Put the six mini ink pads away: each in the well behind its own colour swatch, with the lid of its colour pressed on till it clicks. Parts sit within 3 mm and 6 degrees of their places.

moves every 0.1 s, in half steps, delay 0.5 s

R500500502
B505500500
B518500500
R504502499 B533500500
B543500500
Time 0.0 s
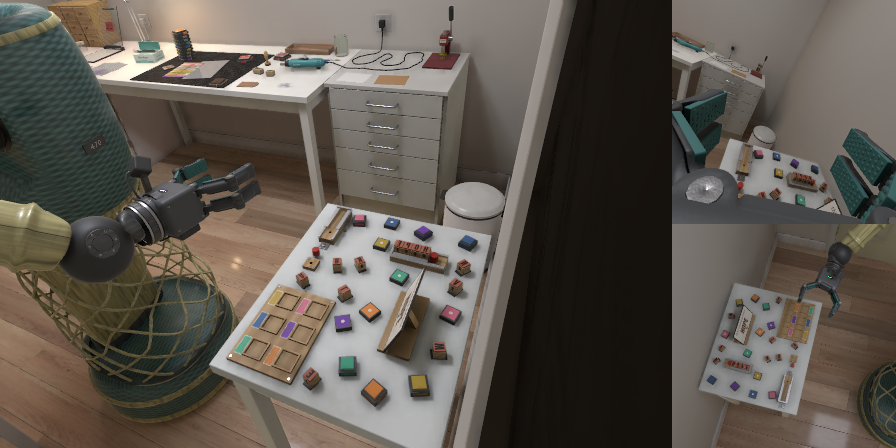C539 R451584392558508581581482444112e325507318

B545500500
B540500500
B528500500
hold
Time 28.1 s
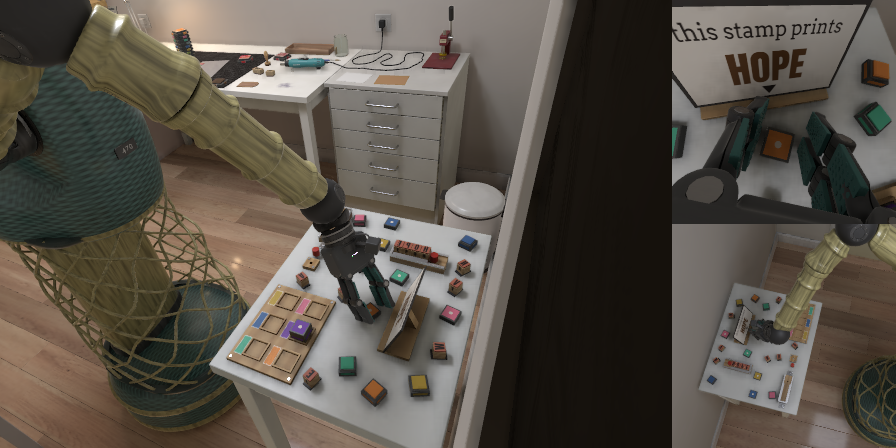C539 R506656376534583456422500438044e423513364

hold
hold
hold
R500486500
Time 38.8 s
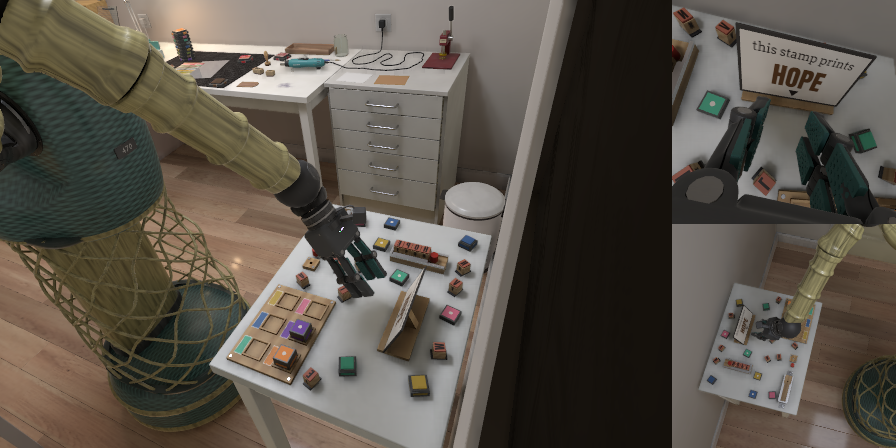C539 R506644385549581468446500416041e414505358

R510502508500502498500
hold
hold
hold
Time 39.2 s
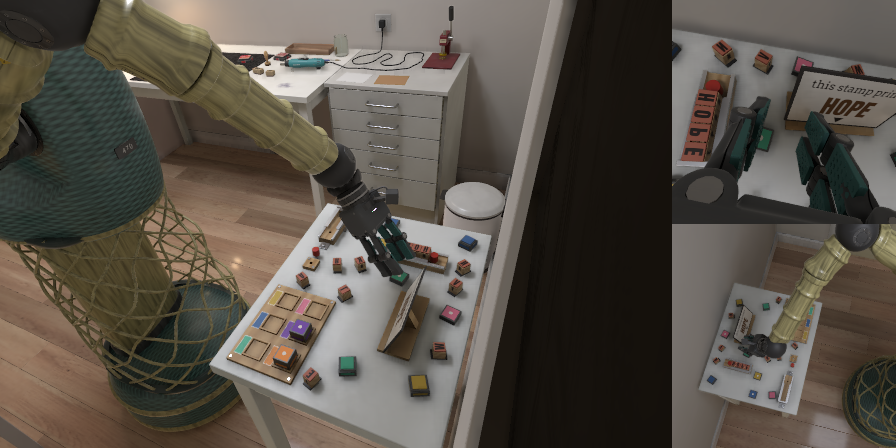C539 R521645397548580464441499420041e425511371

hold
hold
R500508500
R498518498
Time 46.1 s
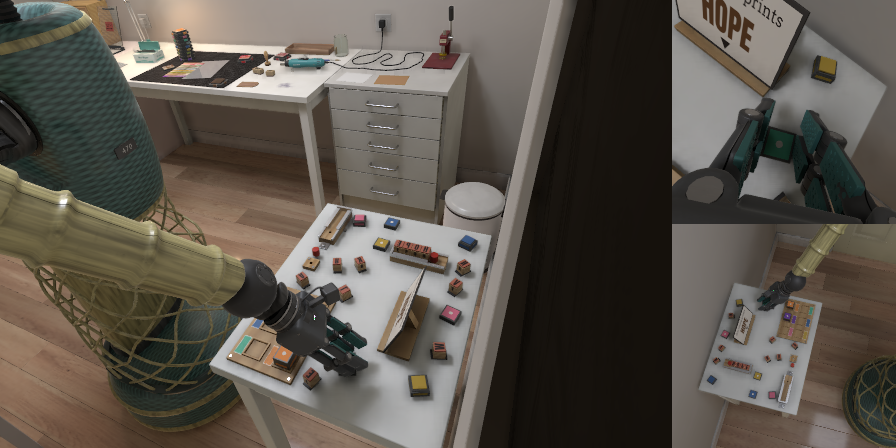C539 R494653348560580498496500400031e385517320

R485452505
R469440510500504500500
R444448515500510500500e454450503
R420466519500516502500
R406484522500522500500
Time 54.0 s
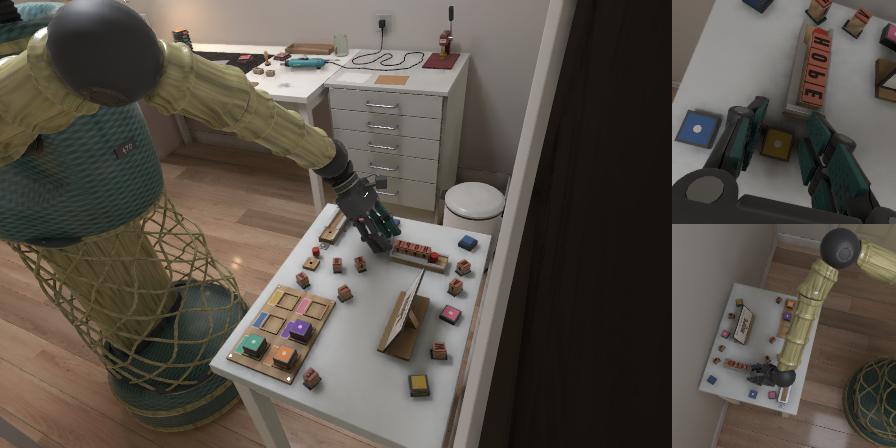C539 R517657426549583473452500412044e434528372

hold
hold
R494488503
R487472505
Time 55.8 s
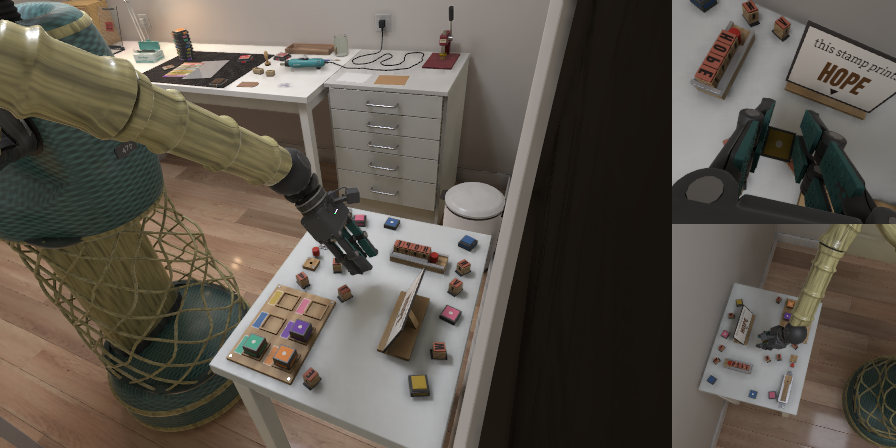C539 R501643394553583481466500406031e410514344

R505506399498486502500
R518506403500488500500e483488495
R538510411500488500500e511486516
R553514427500486500500
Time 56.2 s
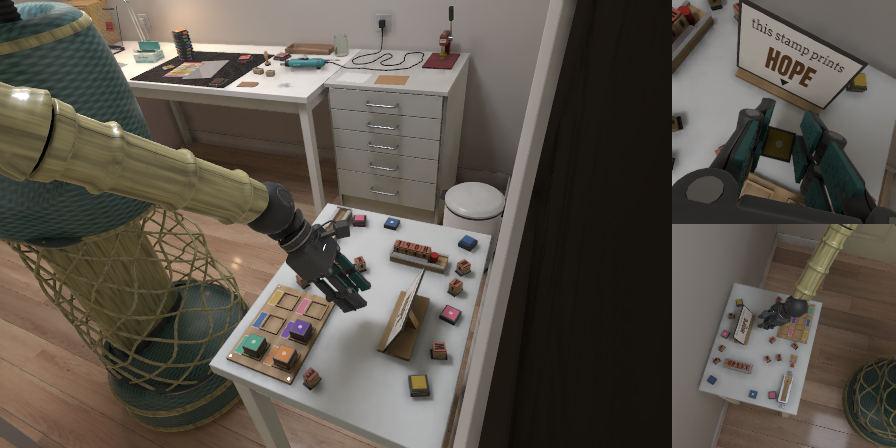C539 R497643371555583487476501403031e395513329

R558512452498488500500
R551506478498492500500e555492555
R545504491498492500500e538510527
R535504493500492500500e513528491
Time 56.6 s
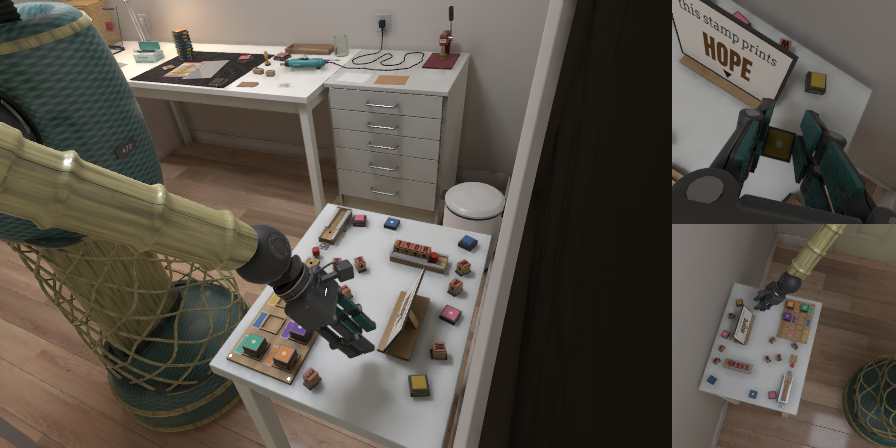C539 R499645349556583493486501401031e387512324

R525504493e497530476
R511502496500498498500e497518484
Re500504498
Re500498502
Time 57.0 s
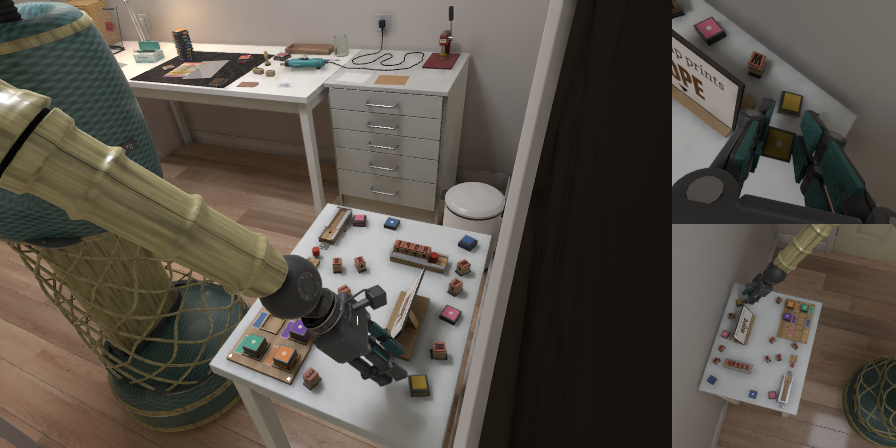C539 R511647340556583497495500400031e398509335

Re502500502
R500500500e500500500
Re500502500
R502498502
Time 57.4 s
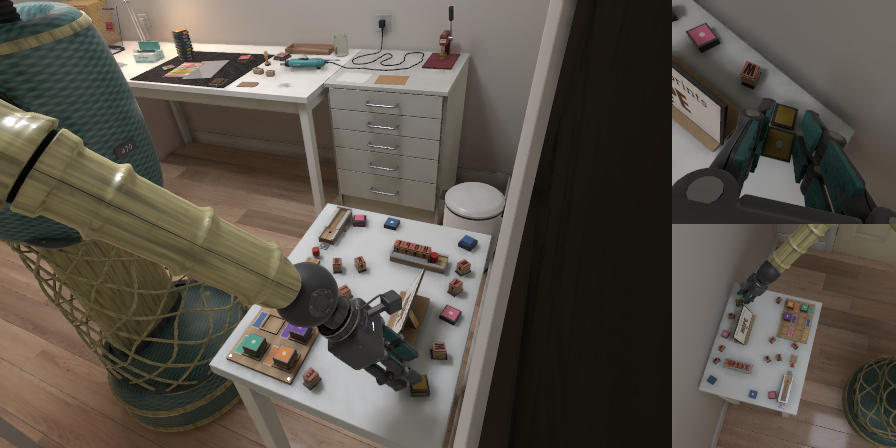C539 R515648338556583499498500400031e399514332

R510498500
R518502499
R530506496
R540508494
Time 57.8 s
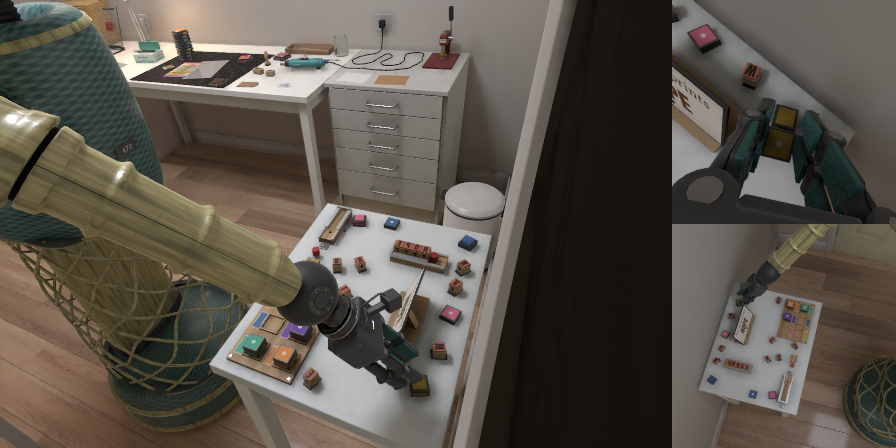C539 R515648339556583499498500400031e399514332

R534510496
R520514498
R510516500
R504518501
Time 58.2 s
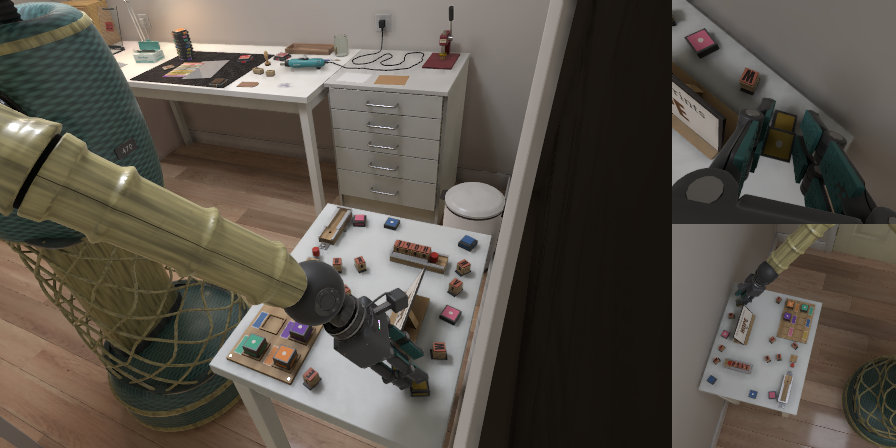C539 R518648338556583499498500400031e399517331

R500524502
R500526500
R500532500
R502542500
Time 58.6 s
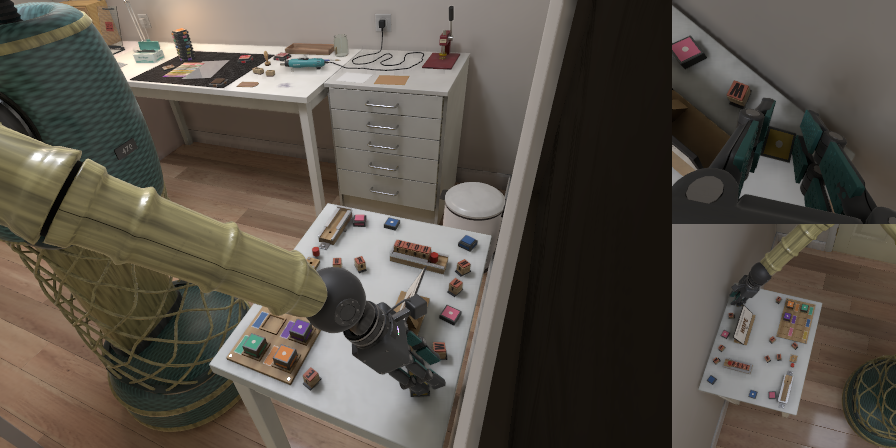C539 R524651337556583499498500400031e401524328

hold
R500542500
hold
R500534500
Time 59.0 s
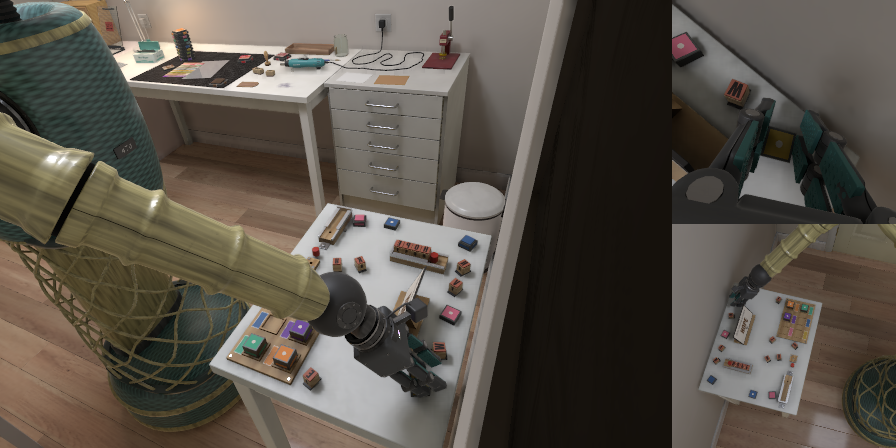C539 R525653338557582499498500400031e403526330

R500530500
R498516500e501508496
R498502500501500504510e495502493
R498500500501500504507
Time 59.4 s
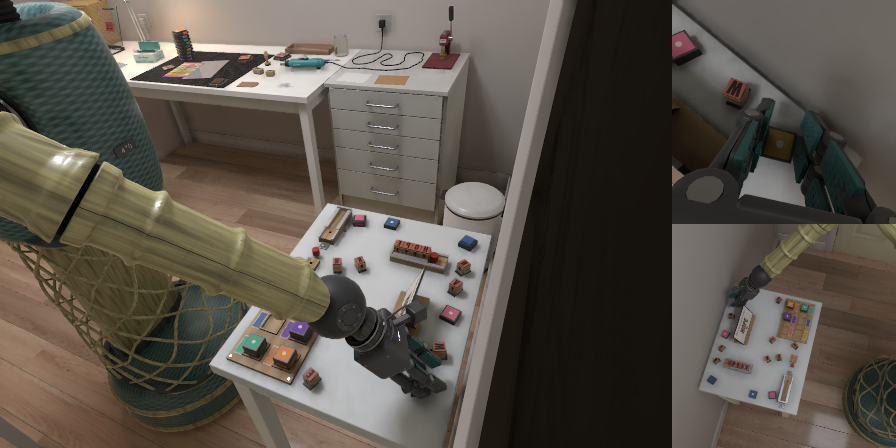C539 R525654338557582499498500400031e404526331

hold
hold
hold
R500496500
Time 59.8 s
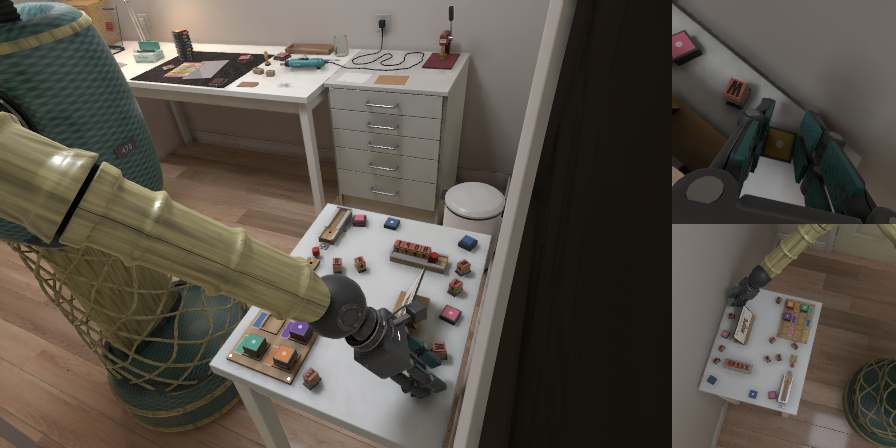C539 R525654337557582499498500400031e404526330

R500492500500500500481
hold
hold
hold
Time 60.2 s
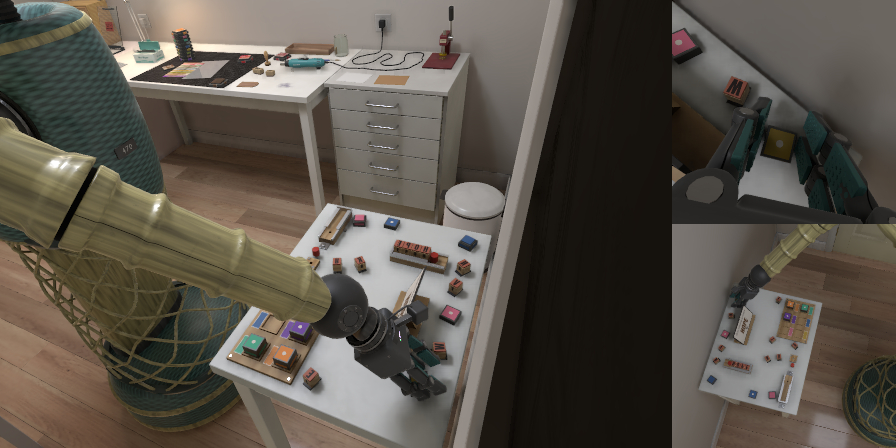C539 R525654338556583499498500400038e403526329

hold
hold
hold
hold
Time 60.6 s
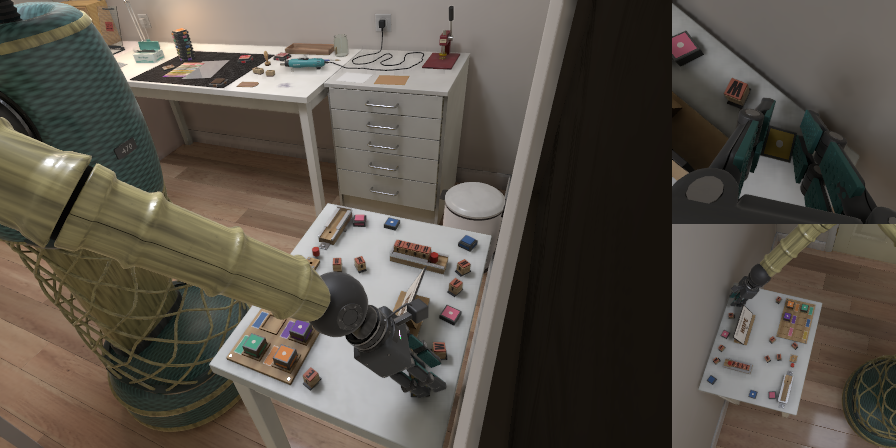C539 R525653337556583499498500400031e403526329

hold
R500500502
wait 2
R500498502
R500490502
R496482501
R484472501
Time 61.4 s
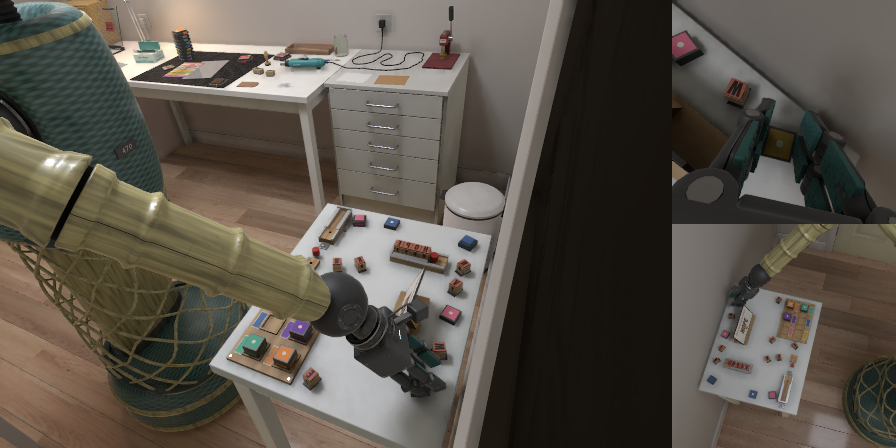C539 R525653337556583499498500400031e403526329

R470468502
R462474501
R458488502
R468496502
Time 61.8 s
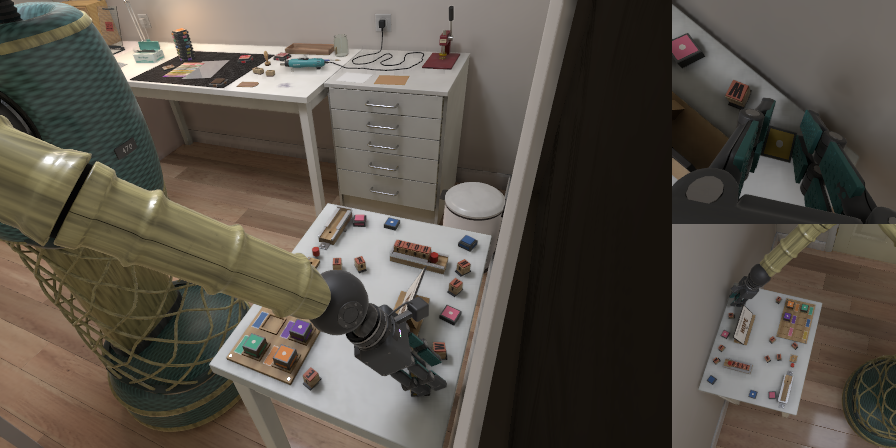C539 R525652338556583499498500400031e403525329

R480498500
R490500500
hold
hold
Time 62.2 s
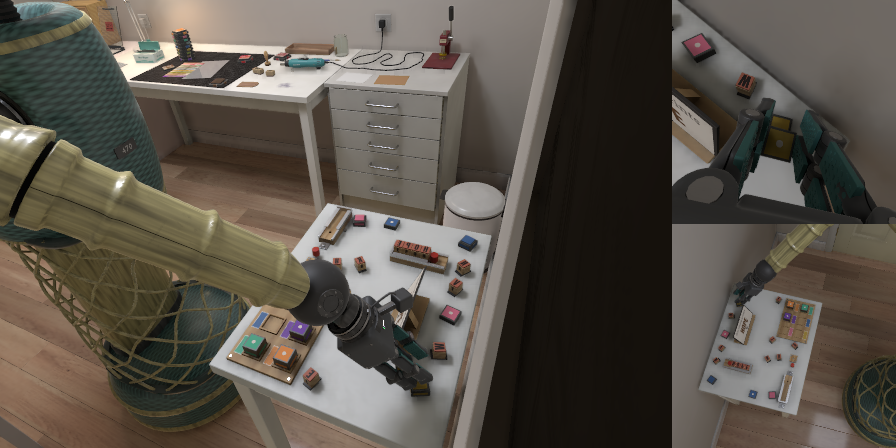C539 R518646338556583499498500400031e398519329

R513500502
R525500501
R539508501500498500500
R547514501
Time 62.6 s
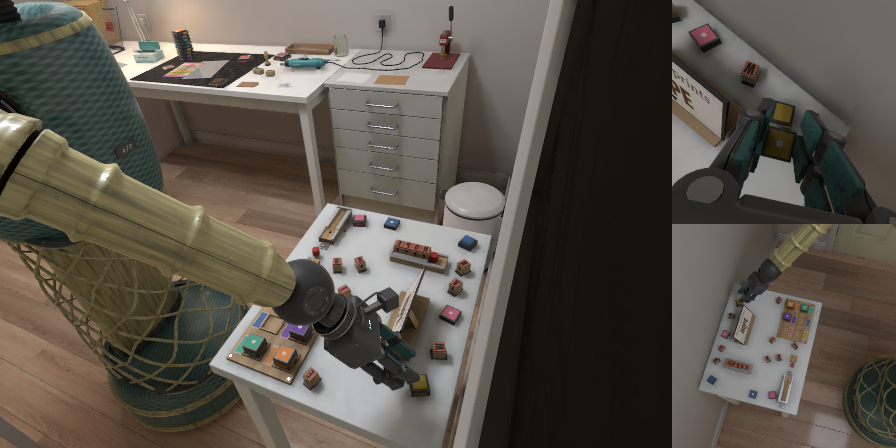C539 R514646338556583499498500400031e396515330

R537520501
R523522502
R510522500
R502520502
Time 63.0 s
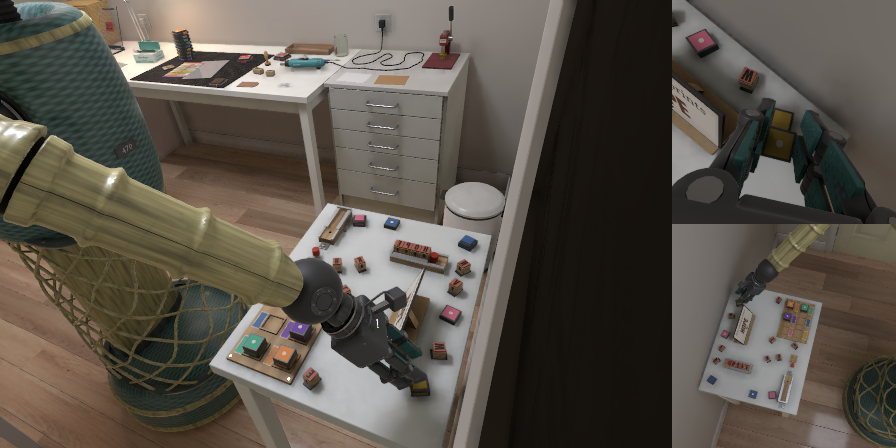C539 R518646338555583499498500400031e397517329

R498516500
R500508500e508498509
R500504502
R500508502
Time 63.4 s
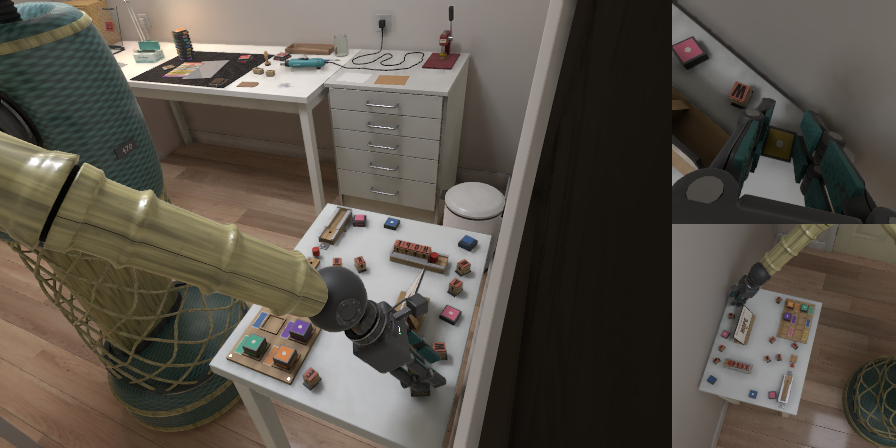C539 R525651338556583500499500400031e400525327

hold
hold
R500504500
R500500500500500500510
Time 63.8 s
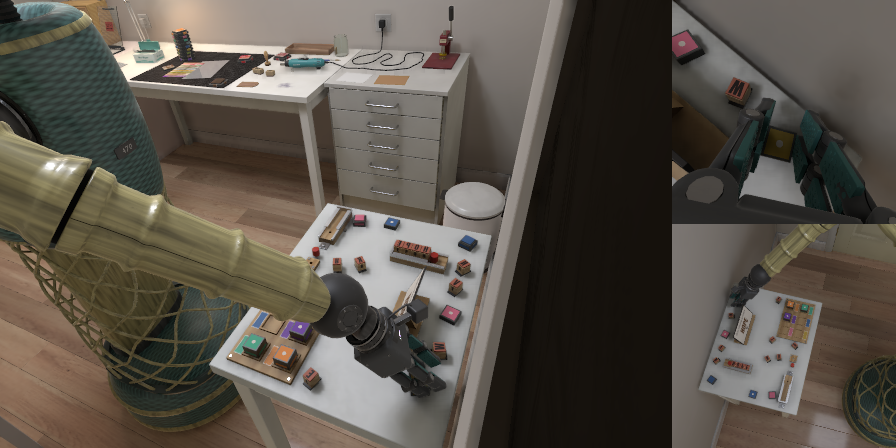C539 R525654338556583500499500400031e403527328

R500500500500500500508
hold
hold
R498496500
R498484500
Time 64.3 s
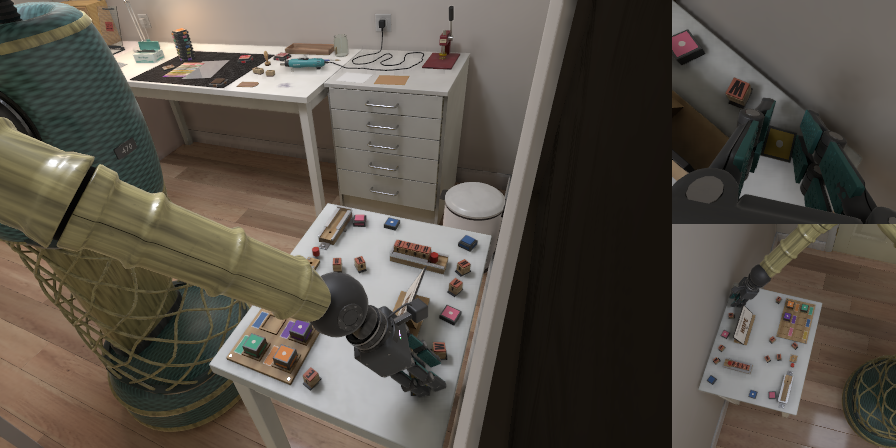C539 R525654338556583499499500400031e403526329

R500474502
R500482502
hold
R500500500
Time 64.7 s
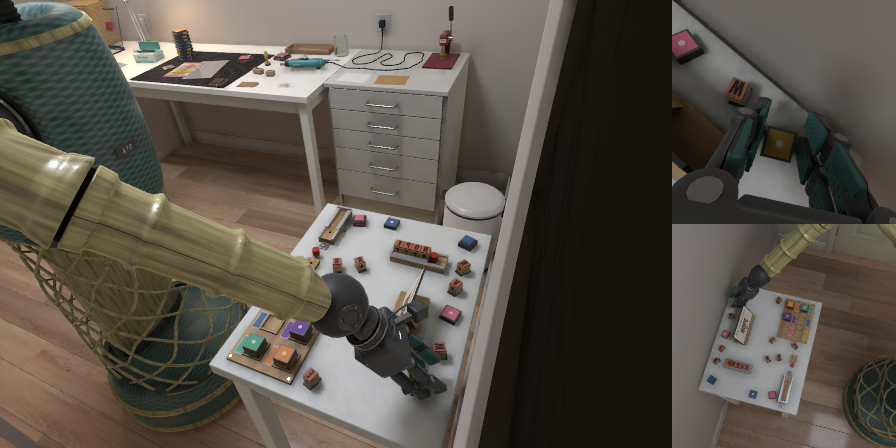C539 R525654338556583500499500400039e403526329

R500498500500498500474
hold
hold
hold
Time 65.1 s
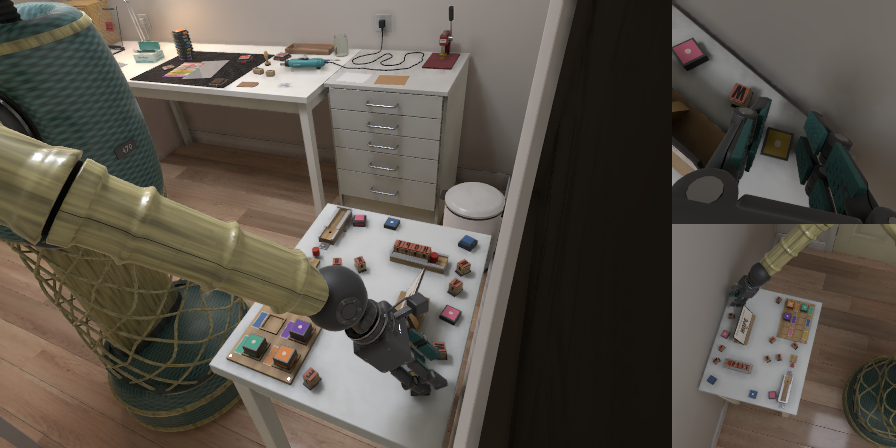C539 R525650338556583499499500400039e401525328

R500502502
R500504502
R500508500
R500514500
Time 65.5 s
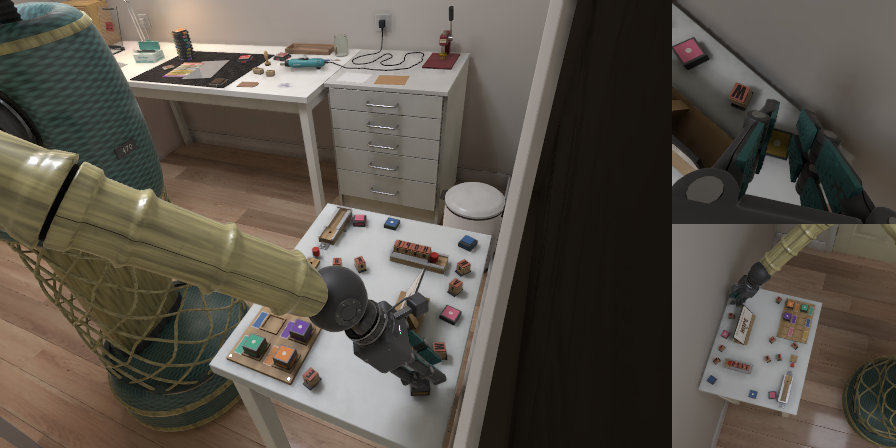C539 R525650338556583500500500400013e401525327

R500520502
R500528502
R502536502
R502544500
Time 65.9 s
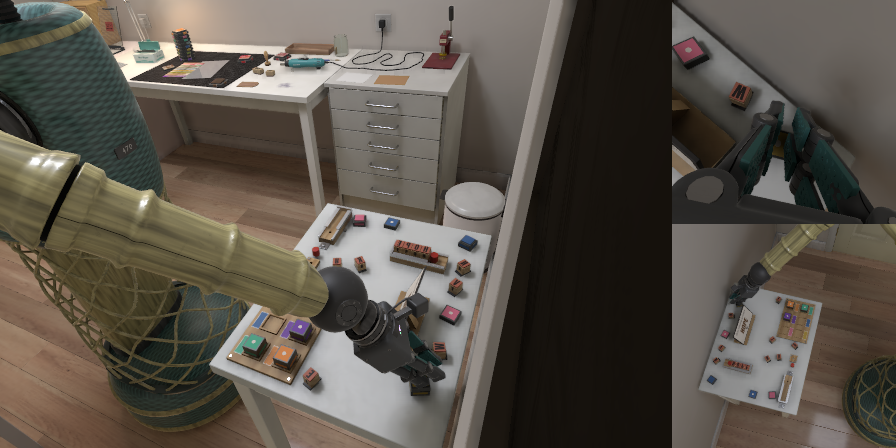C539 R525651338556583500500500400013e401526327

R502552500
R502554500
hold
hold
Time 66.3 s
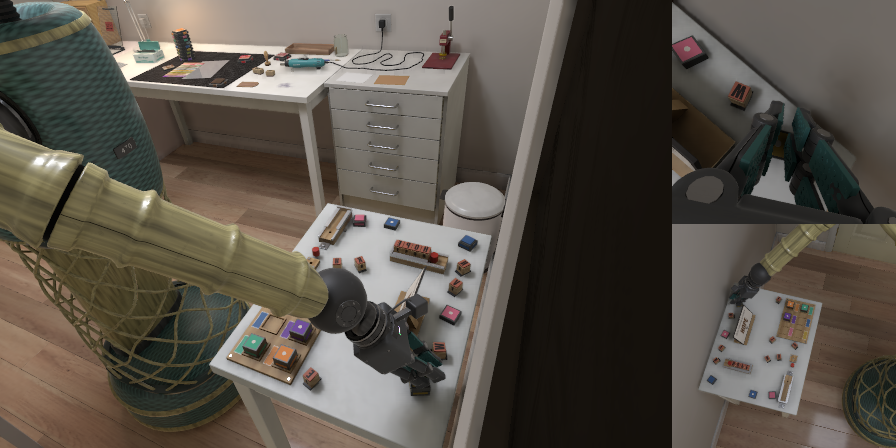C539 R525651338556583500500500400013e402526328

R502532500
R500512500
R500500500
R500492500502500500527
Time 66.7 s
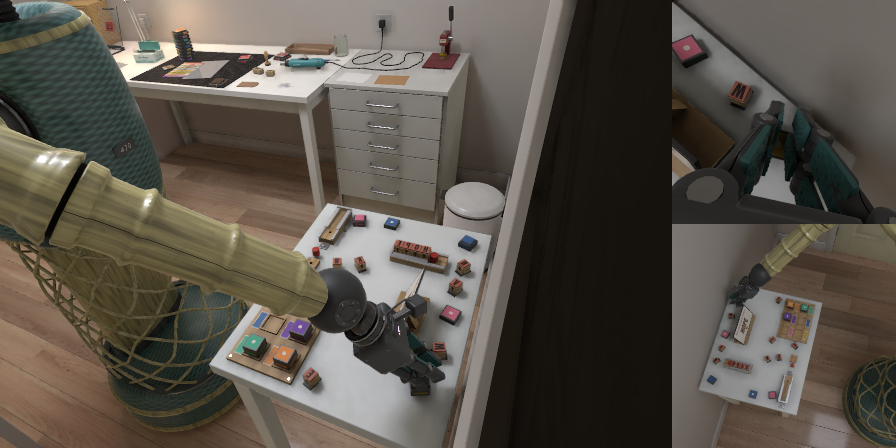C539 R525651338557583499500499400013e402526329

R500490502
hold
hold
R500502500
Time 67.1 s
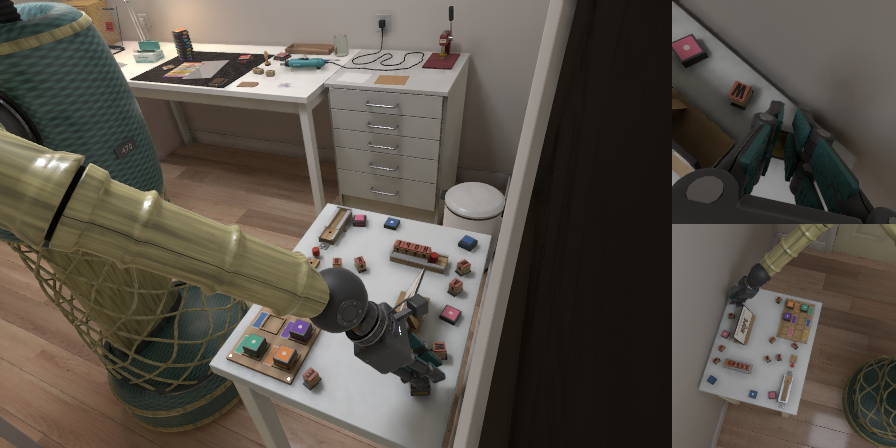C539 R525651338556583500500500400013e401526327

R500512500
R500520500
R500516500
hold
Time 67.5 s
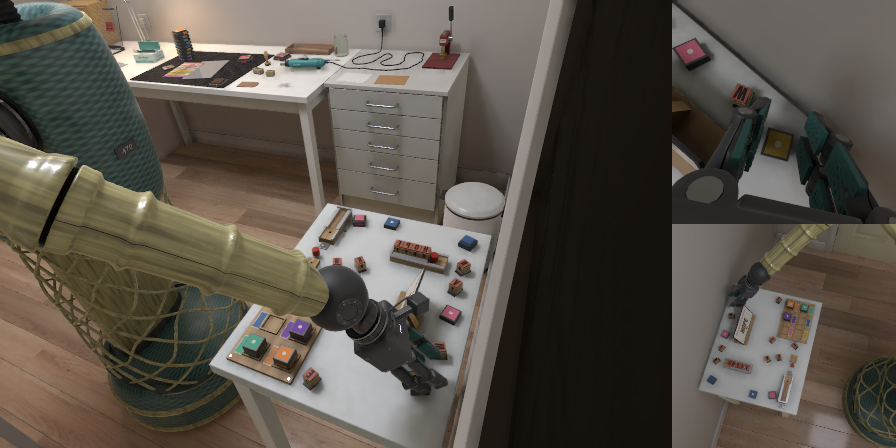C539 R525650338556583500500500400040e400526326

hold
R500498502500500498479
hold
hold
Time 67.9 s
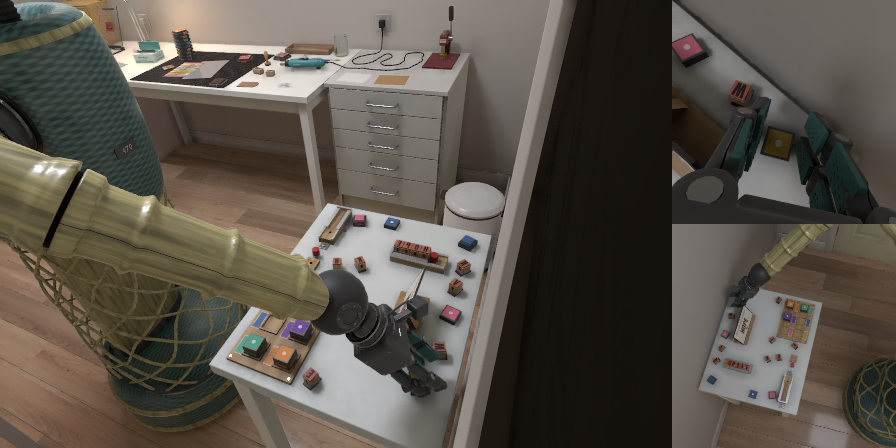C539 R525653338556583500500501400040e401527327

hold
hold
hold
R498488500
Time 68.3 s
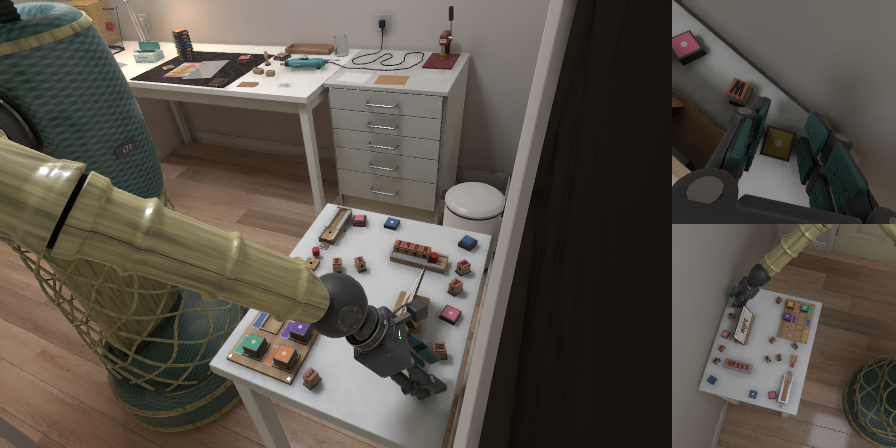C539 R525653338556583500500500400040e402527327

R494474501e490478502
R472458503e478456502
R446452506e462438501
R422456507
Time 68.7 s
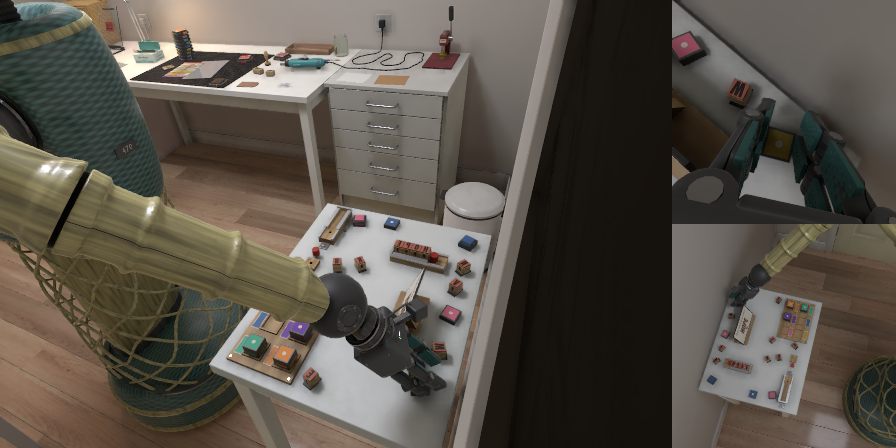C539 R525653338556583500500500400031e402527328

R408472508e461420522
R415484514500502502500e458444506
R429490524e443486466
R432496527500504502500
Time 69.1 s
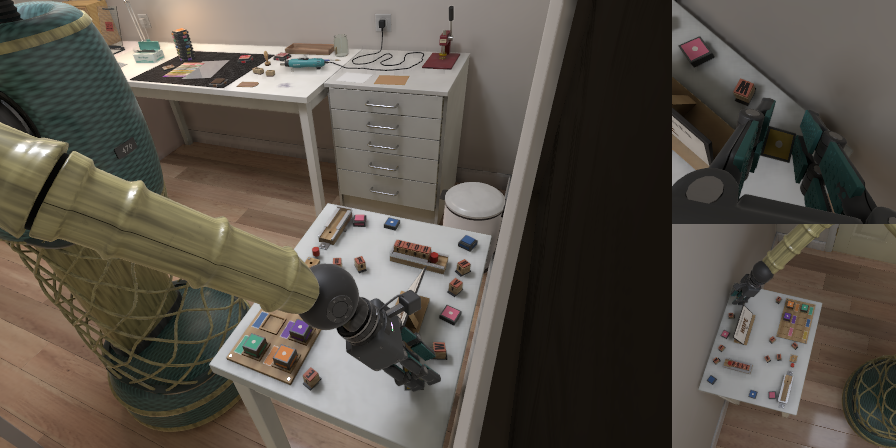C539 R521647338557582500500500400031e399522328

R429496544500510502500
R429494567500516500500
R436494580500520500500
R441496583500520500500
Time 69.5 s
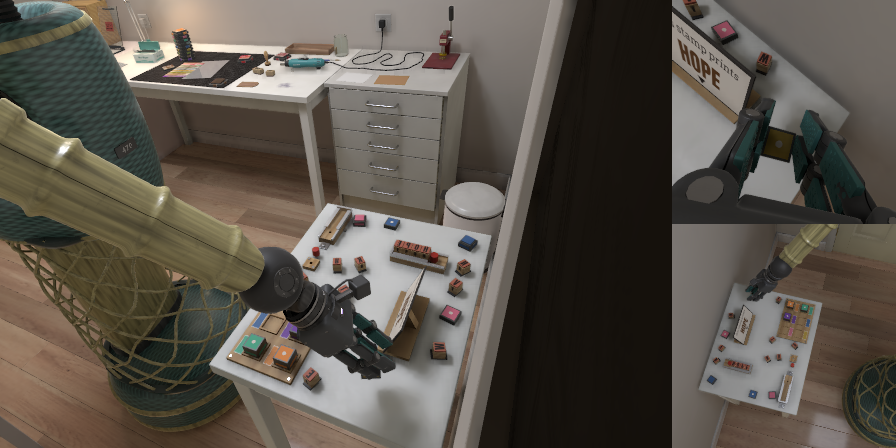C539 R503641341556583499499500400031e390506331

R443500584500520500500
R443500586500520500500
R444502588500520502500
R447506585500520502500
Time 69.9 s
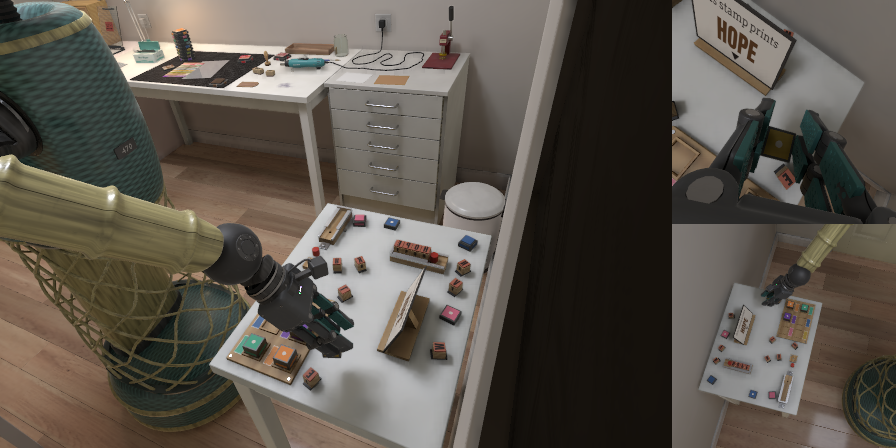C539 R489640349556583495492500400031e375511318

R453512574500518500500
R463514560500518500500
R475512541502514500500
R485508527500510500500
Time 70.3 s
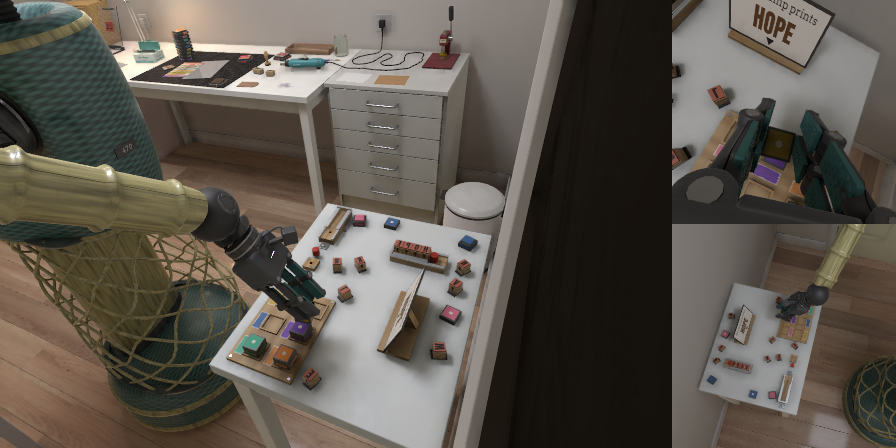C539 R474639370554583485474500403031e375515315

R492504512
hold
R500500500
hold
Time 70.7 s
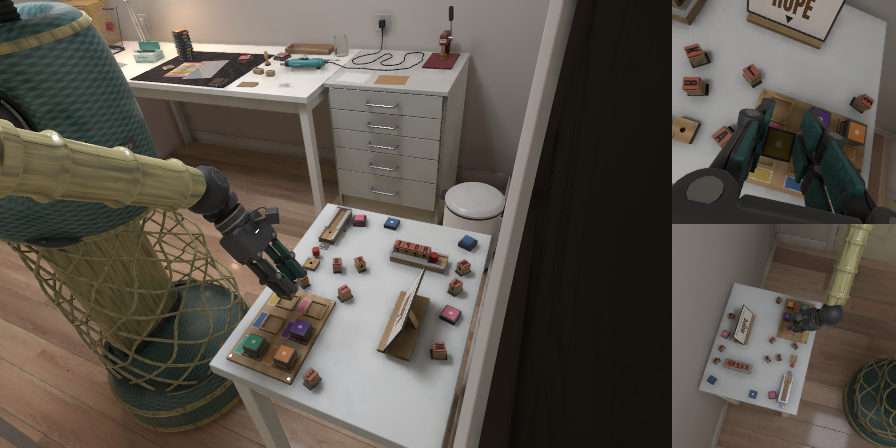C539 R465642385552583478461500408031e384517319

hold
R500510500
R500520500
R502530500
